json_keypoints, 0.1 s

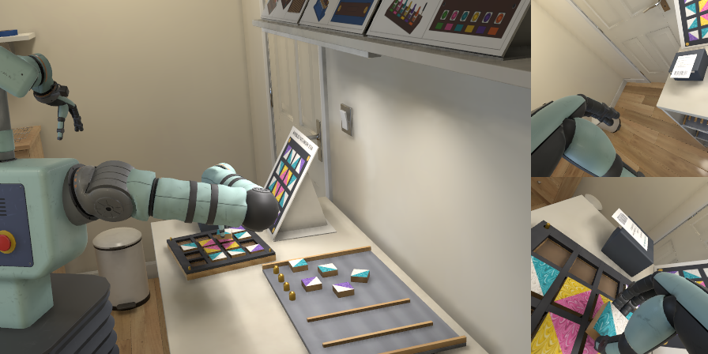R 491 -313 69, 0 0 -100, 97 26 0, 35, tips 13 15 104, 18 62 106, 3 63 105. L 402 54 379, 0 0 -100, -100 0 0, 81, tips 13 10 103, 18 -89 104, 3 -90 105. Base. Camera -1067 -868 717, 92 25 -29, 24 -97 -8
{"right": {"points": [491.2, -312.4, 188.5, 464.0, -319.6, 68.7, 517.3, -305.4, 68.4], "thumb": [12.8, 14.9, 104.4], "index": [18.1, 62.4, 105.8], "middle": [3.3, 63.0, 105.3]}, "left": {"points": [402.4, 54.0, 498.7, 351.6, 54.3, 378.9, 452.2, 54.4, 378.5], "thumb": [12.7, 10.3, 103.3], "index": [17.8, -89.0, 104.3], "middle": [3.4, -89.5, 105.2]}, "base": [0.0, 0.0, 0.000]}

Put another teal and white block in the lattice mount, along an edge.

{"right": {"points": [517.1, -260.7, 181.7, 499.0, -269.6, 61.7, 534.9, -251.4, 61.7], "thumb": [13.6, 28.6, 101.7], "index": [17.8, 53.2, 104.2], "middle": [3.4, 58.2, 104.2]}, "left": {"points": [402.6, 53.9, 498.6, 351.7, 54.2, 378.9, 452.3, 54.3, 378.4]}, "base": [-0.1, -0.2, 0.000]}
